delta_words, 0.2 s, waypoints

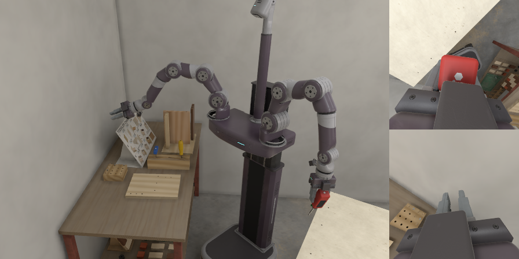R -487 753 1664, -93 38 -4, -30 -68 66, 21. L 542 883 1064, 0 100 -1, -100 0 -2, 46. Base. Camera 1908, 0 45 89, 100 0 0

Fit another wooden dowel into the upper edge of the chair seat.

R left 4 down 3 away 9 tipnear 12 cw 10 tipright 4 L up 1 tipaway 0 close 10 B500500500
